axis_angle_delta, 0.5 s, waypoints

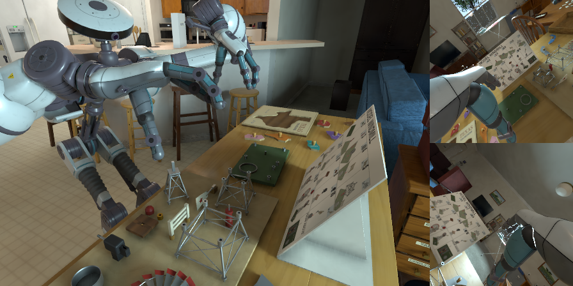R 813 -246 324, 72 7 -69, 56 54 63, 119, tips 21 -14 152, 30 130 154, 6 130 154. L 624 181 304, 0 0 -100, -100 0 0, 119, tips 21 14 152, 30 -130 154, 6 -130 154. Camera 1108 -537 491, -56 71 -44, 79 61 -2

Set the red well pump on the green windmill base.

right position: -3.7 3.7 -7.2; rotation: -0.04 0.98 -0.18 34.2; thumb: 0.0 0.0 0.0; index: 0.0 0.0 0.0; middle: 0.0 0.0 0.0
left position: 0.0 0.0 0.0; rotation: -0.99 0.05 -0.10 0.1
